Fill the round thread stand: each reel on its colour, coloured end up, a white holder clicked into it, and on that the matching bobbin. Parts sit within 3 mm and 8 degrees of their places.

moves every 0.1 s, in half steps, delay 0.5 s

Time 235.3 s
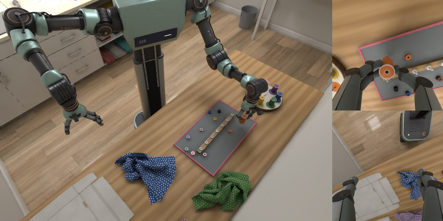C552 R400694382500600500593500535126t500425646i512574647m488574647e356604440 L600735425500600500411500455021t500520645i512482646m488481647e569694498

L535486554
L523490538
L513492525
L505496511
hold
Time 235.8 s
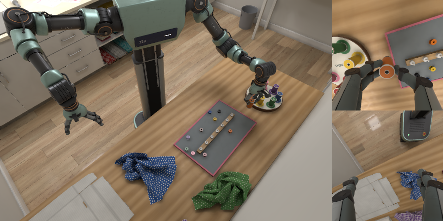C552 R400694382500600500593500536126t500425646i512574647m488574647e356604440 L613730447500600500411500455021t500520645i512482646m488481647e585688520

hold
L498498502
B499501500
B493507500
B483518500
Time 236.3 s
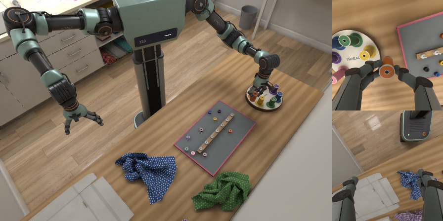C552 R400694382500600500593500535126t500425646i512574647m488574647e356604440 L618729454500600500411500455021t500520645i512482646m488481647e589684527

B472529500
B467534500
B470531500
B479521500
hold
hold
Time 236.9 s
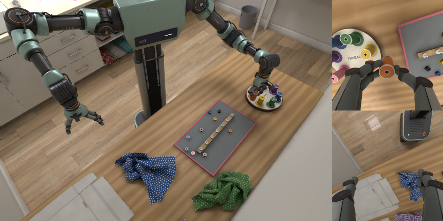C552 R402696386500600501593499535126t500425646i512574647m488574647e359604449 L619728457500600501411500455021t500520645i512482646m488481647e593684535

hold
hold
hold
hold
hold
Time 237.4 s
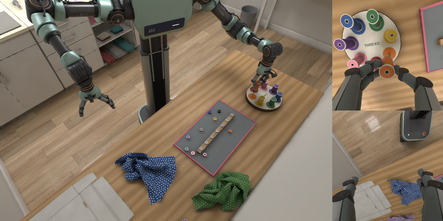C552 R410694403500600500593500536126t500425646i512574647m488574647e365604460 L627729474499600500411499455021t500520645i512482646m488481647e598684546

hold
hold
hold
hold
hold
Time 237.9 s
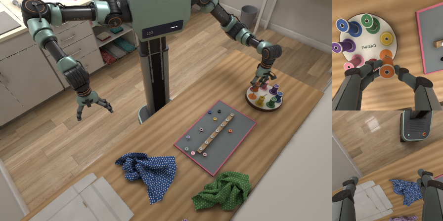C552 R409694402500600500593500536126t500425646i512574647m488574647e365604460 L627729474500600500411500455021t500520645i512482646m488481647e598684546

hold
L500498504
hold
hold
hold
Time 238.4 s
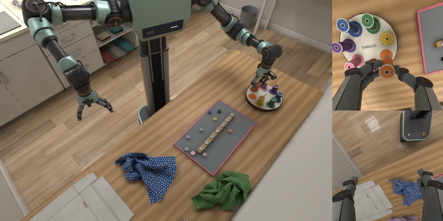C552 R409695401500600500593500535126t500425646i512574647m488574647e365604460 L626729472500600500411500455021t500520645i512482646m488481647e598684546

hold
hold
L499498504
L498498502
hold
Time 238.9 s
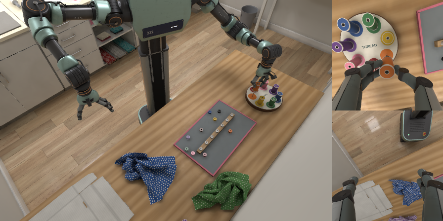C552 R409694401500600500593500535126t500425646i512574647m488574647e365604460 L627729473500600500411500455021t500520645i512482646m488481647e598684546

hold
hold
L502510504
L503522506502500500500
L503528506
L500524502
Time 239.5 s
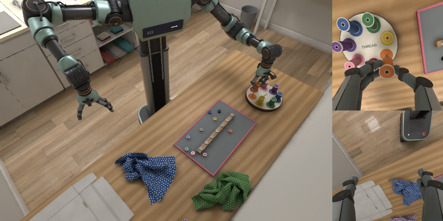C552 R409694401500600500593500535126t500425646i512574647m488574647e365604460 L626729473500600500411500455021t500520645i512482646m488481647e598684546

L500522502500500498500
L498520502
Li500510497m500511496
L500504504
hold
hold
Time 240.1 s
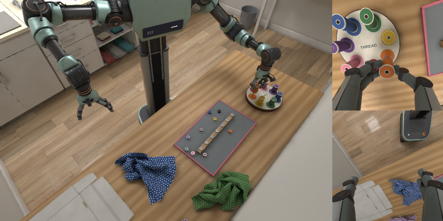C552 R409694401500600500593500535126t500425646i512574647m488574647e365604460 L627734473500600501411500455021t500520645i512482646m488481647e596686545

L500510502
L500524502
L498530502
L498528502
L498522502
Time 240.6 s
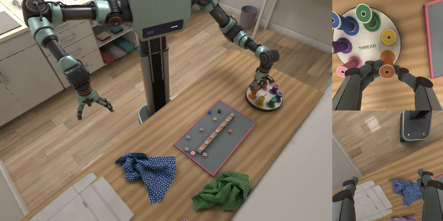C552 R409694401500600500593500535126t500425646i512574647m488574647e365604460 L627737473500600501411501455021t500520645i512481647m488481646e595687546

L498514502t500490497i500508498m500508497
Lt500497499i500503499m500503499
L500500502t500501500i500499500m500499500
Lt500502500i500498500m500498500
Lt500503500i500497500m500497500
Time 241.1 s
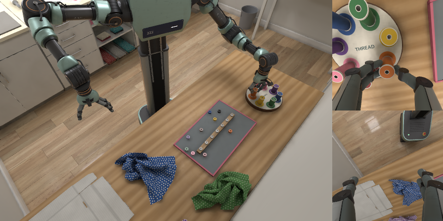C552 R409694401500600500593500535126t500425646i512574647m488574647e365604460 L627743473500600501411501455021t500520645i512481647m488481646e593689545

Lt500503500i500496500m500496500
hold
hold
Lt500503500i500496500m500496500
L500492502t500504500
L500484502500502500500
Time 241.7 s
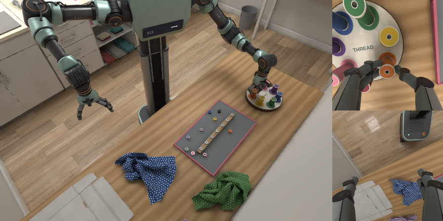C552 R409694401500600500593500535126t500425646i512574647m488574647e365604460 L627744473500600501411501455027t500523645i512479647m488479646e592689545

L498470502500508500500
L496460500500516500500t500496500i500505500m500504500
L489458491500522498500t500495500m500505500
L480468482500526498500t500495500i500506500m500505500
L464486470500530498500t500495500i500505500m500505500
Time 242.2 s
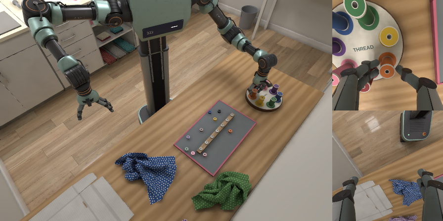C552 R409694401500600500593500535126t500425646i512574647m488574647e365604460 L627742473500600501410501456038t500528645i512473647m488473647e593689545

L450498458502532498500t500497499i500503499m500502499
L439506449502536498500t500498500i500502500m500503500
L437508445500538498500t500496499i500504499m500503499
L437510445500538498500t500499500i500500501m500501500
L435510445500540498500t500496499i500503499m500503499
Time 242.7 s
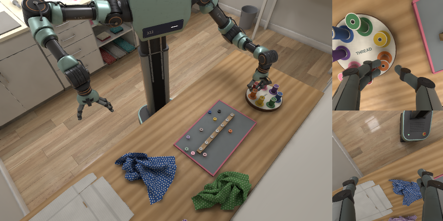C552 R409694401500600500593500535126t500425646i512574647m488574647e365604460 L623735470502600501403502474027t500523645i512479647m488478647e592689542

L435510444500540498500t500501501i500499500m500500501
L437510443500540496500i500499500
L437510445498540496500m500499501
L435510445498540498500
L437510447498536498500
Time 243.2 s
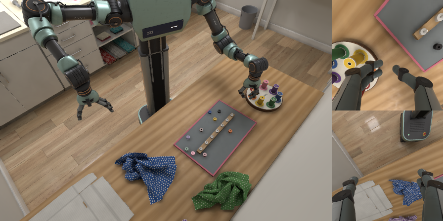C552 R409694401500600500593500535126t500425646i512574647m488574647e365604460 L607738455504600500400504507020t500519645i512482647m488481646e576698527

L439510447498534498500
L448510454498532498500
L455508461500528498500
L464504468498524498500
L471504475498520500500
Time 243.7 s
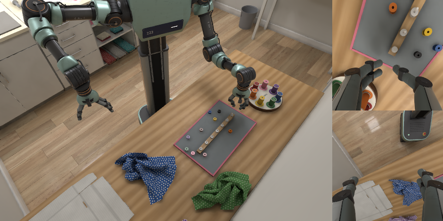C552 R409694401500600500593500535126t500425646i512574647m488574647e365604460 L589741439506600497410507544022t500520646i512481647m488481647e559700514

L480502484
L489500491500504500500
L496500499
hold
hold
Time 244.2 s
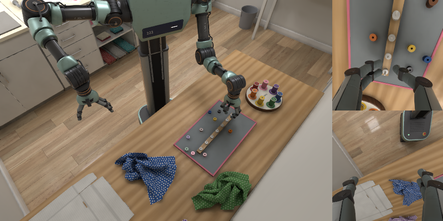C552 R409695401500600500593500535126t500425646i512574647m488574647e365604460 L579743430506600495422508562022t500520646i512481647m488481647e549699506

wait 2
L502498502
L502506502
L504520501
L504532501
L504536501
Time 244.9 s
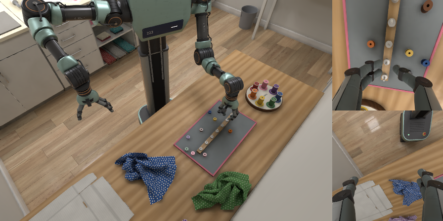C552 R409694401500600500593500535126t500425646i512574647m488574647e365604460 L578743428506600495423508563022t500520646i512481647m488481647e548698505

L502532502498500500500t500495500i500505500m500505500
L500522504
L500510504t500494500i500505500m500505500
L500504504t500494500i500505500m500505500
Lt500495500i500505500m500506500
Lt500499500i500501500
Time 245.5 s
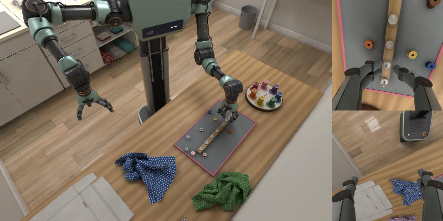C552 R409695401500600500593500535126t500425646i512574647m488574647e365604460 L578751428506600495423508563020t500519646i512482647m488482647e548699506

Lt500498499i500502499m500502499
Lt500493497i500505498m500505498
Lt500488495i500508497m500508497
L499502504t500486494i500509496m500510496
L500498504t500489495i500508497
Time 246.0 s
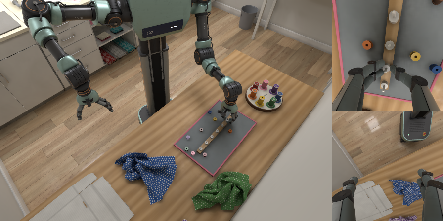C552 R409694401500600500593500536126t500425646i512574647m488574647e365604460 L578752428507600494423509563010t500513646i512486647m488486647e548699506

L500496504t500490496
Lt500491496m500509497
L500488502m500508497
L500478502
L504460503i500507498
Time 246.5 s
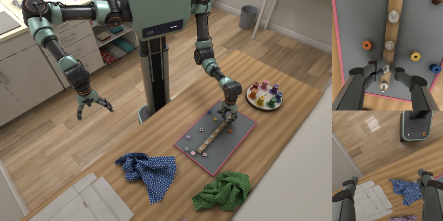C552 R409695401500600500593500535126t500425646i512574647m488574647e365604460 L578752428506600495423508563007t500511645i512488646m488487646e548699506

L509444507
L528440515
L556456527
L583474538
L600482546
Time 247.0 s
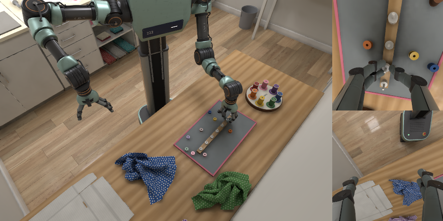C552 R409694401500600500593500535126t500425646i512574647m488574647e365604460 L578748428506600495423508563007t500511645i512488646m488487646e548699506

L607482549
L607484551
L609484551t500492497
L607484551
L609482551
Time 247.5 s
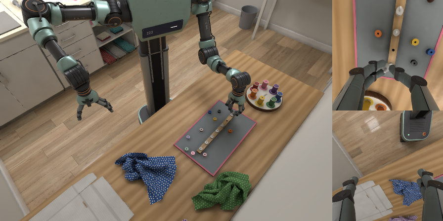C552 R409695401500600500593500535126t500425646i512574647m488574647e365604460 L591738434506600495423508563007t500511645i512488647m488487646e562698510

L609484551
L609484551
L605486550
L605486548
L603486548
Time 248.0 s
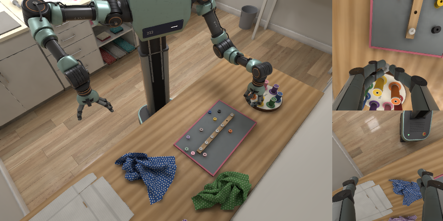C552 R409694401500600500593500535126t500425646i512574647m488574647e365604460 L618734447506600495423508563007t500512646i512488647m488487646e584692521

L592488545
L575490537
L558492529
L536494518
L519494510
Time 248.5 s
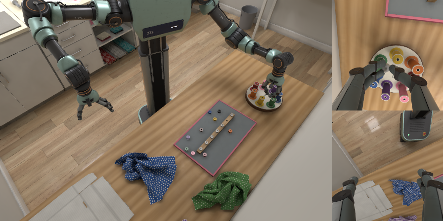C552 R409694401500600500593500535126t500425646i512574647m488574647e365604460 L649731460506600495423508563007t500512646i512488647m488487646e599681528

hold
hold
hold
L498510502
L498522500498500500500
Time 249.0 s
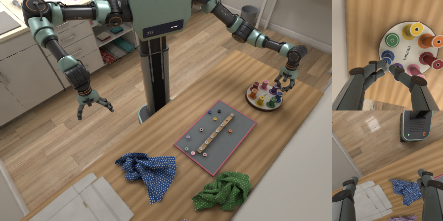C552 R409694401500600500593500535126t500425646i512574647m488574647e365604460 L662729466506600495423508563007t500512646i512488647m488487646e604675527

L498528500
L498526500
L498522502
L499518504
hold
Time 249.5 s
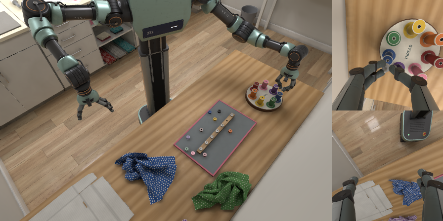C552 R409694401500600500593500536126t500425646i512574647m488574647e365604460 L662731467506600495423508563007t500512646i512488647m488487646e603675527

L498504502t500491496m500507498
L500502502
hold
L500504502t500489495i500508497m500509497
L498512502t500481490i500515493m500516493
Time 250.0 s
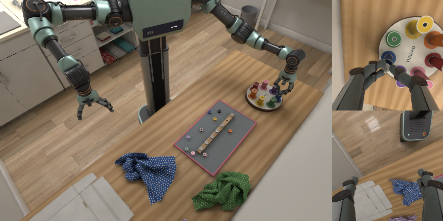C552 R409694401500600500593500535126t500425646i512574647m488574647e365604460 L662736466506600494423509563007t500512646i512488647m488487646e602676526

L498520502t500474485i500521490m500522490
L499524504t500474485
L500522502t500480490i500516493m500516493
L500520502t500494497i500505498m500506498
L500516502t500502501i500499500m500499500
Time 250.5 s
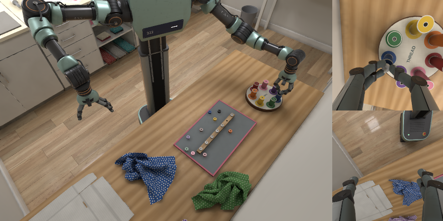C552 R409694401500600500593500535126t500425646i512574647m488574647e365604460 L662737466506600494423509563005t500510645i512489646m488487646e602676526

L500510502t500503501i500498500m500498500
L500500502502500504500t500505501i500497500m500497500
L502494502507500507500i500497500
L504488501511500511500t500504501m500498500
L502484502509500509500m500499500
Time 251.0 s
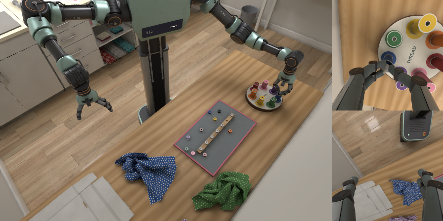C552 R408695402500600500593500536126t500425646i512574647m488574647e365603459 L662738466507600494423509563006t500510644i512488646m488486646e602676525

L498484502t500497501i500504500m500504500
L496490502m500505500
L498492502
Lt500499500i500501500m500502500
L498500502t500494498i500504499m500504499
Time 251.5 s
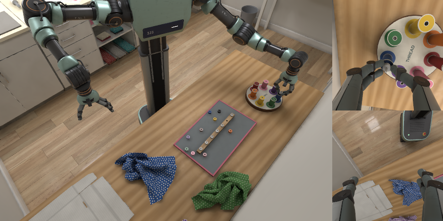C552 R409694401500600500593500535126t500425646i512574647m488574647e365604460 L663737466500600500422500563014t500515645i512484646m488483647e603673519

L498508502t500499500i500502500m500503500
L498516502t500495498i500503499m500503499
L498518502t500502501i500500501m500501501
L498520502t500502501
Lt500503501
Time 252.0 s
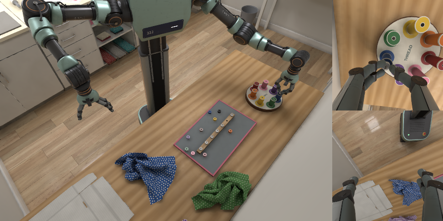C552 R409694401500600500593500536126t500425646i512574647m488574647e365604460 L663736466500600500422500563006t500511645i512488646m488488646e603672519

Lt500508501i500495501m500495500
L500506504t500509501i500493501m500493500
L499494504t500508501i500493501
L500478504t500507500i500490500m500491500
L498468502t500502500i500494500m500496500
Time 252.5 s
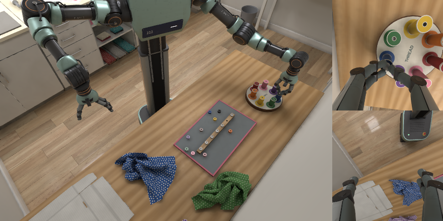C552 R408694402500600500593500536126t500425646i512574647m488574647e365604460 L663737466501600500422501563003t500510645i512490646m488490647e602672518

L488458499i500498500m500498500
L475454493
L453472480498500498500i500501500
L429496466
L408512457
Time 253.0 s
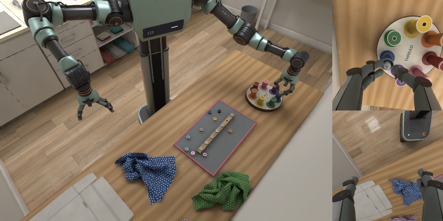C552 R409694401500600500593500535126t500425646i512574647m488574647e365604460 L663735466500600500422500563023t500521646i512480647m488481646e603672519

L397514452498500500500
L397514450498500498500
L393516449
L395516448498500498500
L393516451498500498500
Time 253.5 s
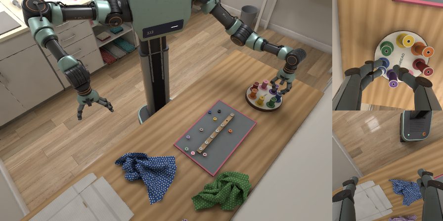C552 R409694401500600500593500535126t500425646i512574647m488574647e365604460 L649730459501600499422501563022t500520646i512481647m488481646e599679522

L397516452
L395516450498500498500
L395516450
L397516450498500498500
L395516450
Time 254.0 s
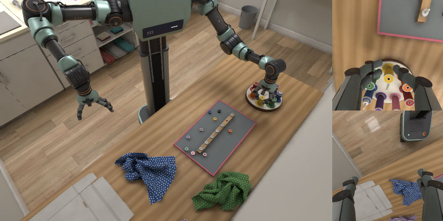C552 R409694401500600500593500535126t500425646i512574647m488574647e365604460 L622734446503600497423504563022t500520646i512481647m488481646e584690517

L395516450498500498500
L399514452
L406514455498500498500
L421510461
L436510472
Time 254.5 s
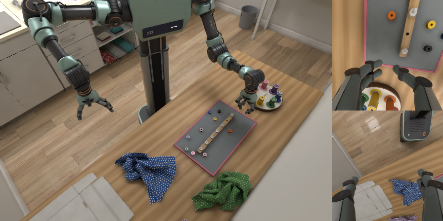C552 R409694401500600500593500535126t500425646i512574647m488574647e365604460 L595739432505600496423506563022t500520646i512481647m488481646e563696507

L457506481
L475504491
L487500496
hold
hold
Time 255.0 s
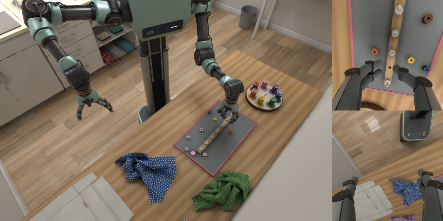C552 R409695401500600500593500535126t500425646i512574647m488574647e365604460 L572743420506600495423508563022t500520646i512481647m488481646e545695499

hold
hold
hold
L504500503
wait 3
L500510502
L500524502
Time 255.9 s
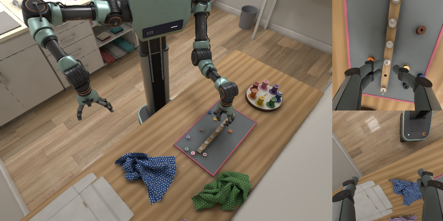C552 R409694401500600500593500535126t500425646i512574647m488574647e365604460 L569743419506600495423508563022t500520646i512481647m488481646e543694498

L502536504
L502534504t500495500i500505500m500504500
L500528504t500494500i500506500m500505500
L500516502t500494500
Lt500494500i500506500m500505500
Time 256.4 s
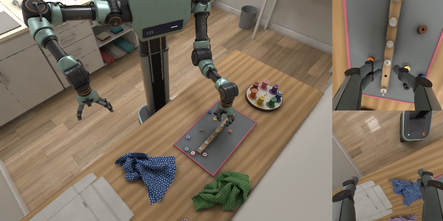C552 R409694401500600500593500535126t500425646i512574647m488574647e365604460 L570746419506600495423508563022t500520646i512481647m488481646e543694498

Lt500494499i500501499m500505500
Lt500499499
L500502504500500500500t500500499m500505500
Lt500494498i500506499m500503499
L499502504t500488496i500509498m500506498
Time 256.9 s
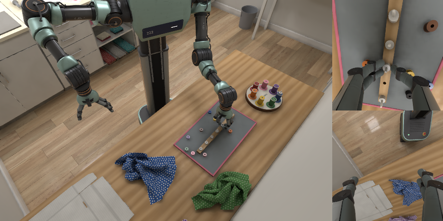C552 R409694401500600500593500536126t500425646i512574647m488574647e365604460 L570752419506600495423508563011t500514646i512486647m488486647e544695499

L499502504t500485494i500511497m500508496
L500500504t500487495
L500498502t500489496
L500496502t500490496i500509497
L500494502m500506498
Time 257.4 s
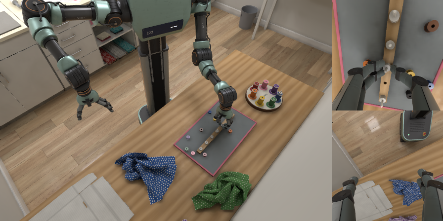C552 R409695401500600500593500535126t500425646i512574647m488574647e365604460 L570752419506600495423508563007t500512646i512487647m488488647e544695499

L500484504t500490496
L500472504t500491496i500508497m500505498
L505454505
L513440508
L538448517
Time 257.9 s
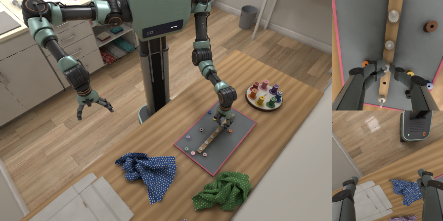C552 R409695401500600500593500535126t500425646i512574647m488574647e365604460 L570751419506600495423508563007t500511646i512487647m488488646e544695499

L566464530
L590478541
L601482548
L605482550
L605482550
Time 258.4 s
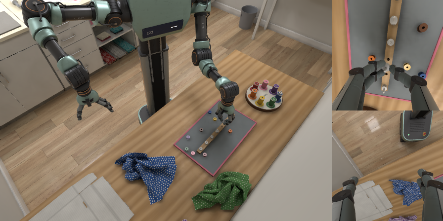C552 R409695401500600500593500536126t500425646i512574647m488574647e365604460 L573741421506600495423508563007t500511646i512487647m488488646e545695499

L603482548
L605482550
L605482550
L605484550
L607484549
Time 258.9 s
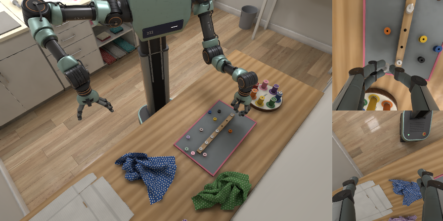C552 R409694401500600500593500536126t500425646i512574647m488574647e365604460 L598736432506600495423508563007t500511646i512487647m488488646e564695507

L603484550
L598482546
L594482545
L581486538
L564490532t500492497i500509496
